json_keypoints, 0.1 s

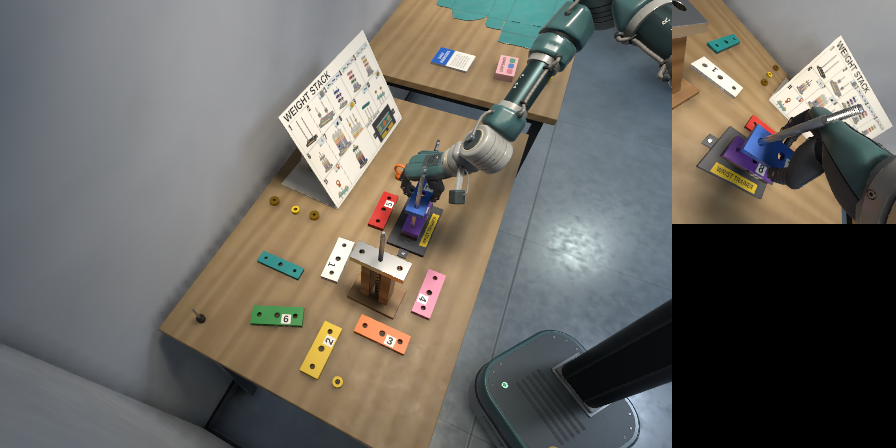R 291 -522 147, -10 -10 -99, 62 -78 1, 38, tips 15 11 124, 23 64 125, 5 63 126, -10 41 58, -20 38 54. Base. Camera 699 -78 868, -22 -52 -82, -89 45 -4
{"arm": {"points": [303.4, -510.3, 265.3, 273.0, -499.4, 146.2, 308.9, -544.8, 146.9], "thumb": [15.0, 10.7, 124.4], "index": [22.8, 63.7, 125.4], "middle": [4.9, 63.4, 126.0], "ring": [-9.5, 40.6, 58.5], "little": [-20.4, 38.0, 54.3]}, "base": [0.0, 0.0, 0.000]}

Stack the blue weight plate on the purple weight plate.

{"arm": {"points": [304.2, -509.8, 225.4, 278.5, -504.6, 106.3, 305.3, -538.5, 106.9], "thumb": [17.6, 45.4, 116.8], "index": [20.9, 46.4, 119.2], "middle": [5.0, 46.4, 118.3], "ring": [-9.7, 40.8, 58.0], "little": [-19.8, 37.9, 54.5]}, "base": [0.1, 0.0, 0.000]}
